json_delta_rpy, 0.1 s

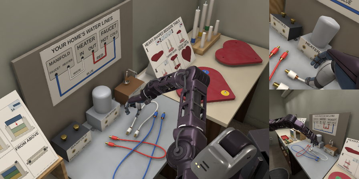R 163 -638 86, 15 20 -97, 81 -58 0, 33, tips 13 16 105, 20 62 105, 5 62 105, -8 34 56, -17 33 50. Base. Camera 300 303 1056, -12 -75 -65, -99 15 0

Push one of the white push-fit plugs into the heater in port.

{"arm": {"position": {"x": 1.8, "y": 2.7, "z": -3.6}, "grip": 0.35, "thumb": {"thumb_x": 0.1, "thumb_y": 6.1, "thumb_z": -1.0}, "index": {"index_x": 0.0, "index_y": -1.5, "index_z": -0.2}, "middle": {"middle_x": 0.0, "middle_y": -2.2, "middle_z": -1.1}, "ring": {"ring_x": 0.1, "ring_y": -0.3, "ring_z": -1.4}}}
